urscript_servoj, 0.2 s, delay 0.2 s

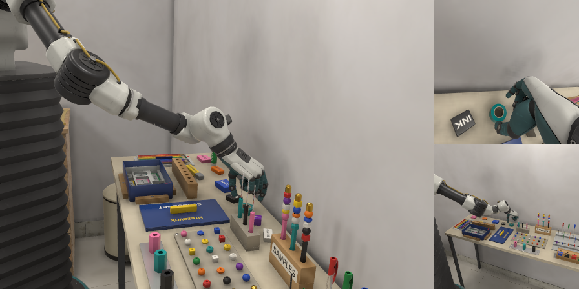R joints -12 55 67 28 -37 70, 320 -708 54, 15 7 -99, 41 -91 0, 36, tips 14 12 124, 15 82 125, 6 43 74, -10 40 66, -22 39 60. Torso joints 433. Base. Camera -505 -1279 494, 74 61 -29, 65 -76 5
servoj([-0.2150, 0.9657, 1.1645, 0.4934, -0.6487, 1.2286])
rq_move(160)
set_thumb([0.014, 0.012, 0.124])
set_index([0.015, 0.082, 0.125])
set_middle([0.006, 0.043, 0.074])
set_ring([-0.010, 0.040, 0.066])
set_little([-0.022, 0.039, 0.060])
set_torso([0.433])
set_base([0.000, 0.000, 0.0000])

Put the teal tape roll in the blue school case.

servoj([-0.1750, 0.9311, 1.1130, 0.5046, -0.6181, 1.1310])
set_thumb([0.015, 0.012, 0.124])
set_middle([0.006, 0.044, 0.074])
set_little([-0.021, 0.039, 0.060])
set_base([0.000, 0.000, -0.0001])
